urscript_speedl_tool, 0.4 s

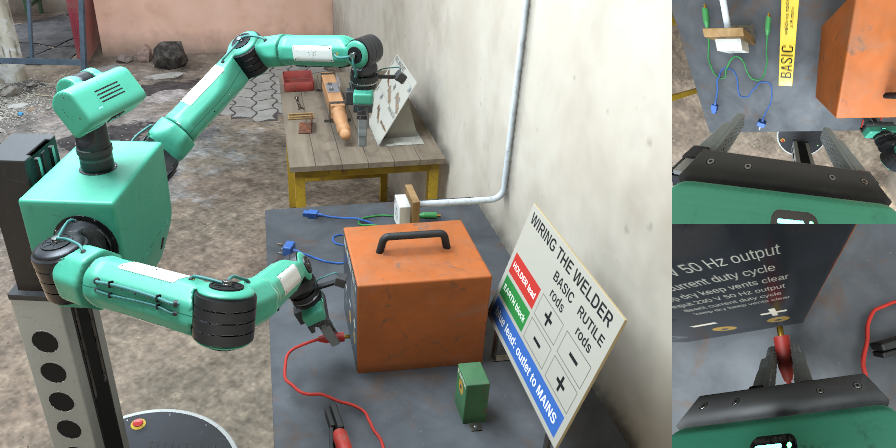R -21 1006 1257, 42 90 5, 11 0 -99, 21. L 62 656 1641, 0 100 0, -9 0 -100, 110. Base. Camera 1089, -1 49 87, 100 1 0

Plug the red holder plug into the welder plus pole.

speedl(in_tool([0.019, 0.001, 0.020, 0.00, 0.00, 0.00]), a=5) # right
rq_move(255) # right
speedl(in_tool([0.000, 0.000, 0.000, 0.00, 0.00, 0.00]), a=5) # left
rq_move(0) # left
set_base([0.000, 0.000, 0.000])
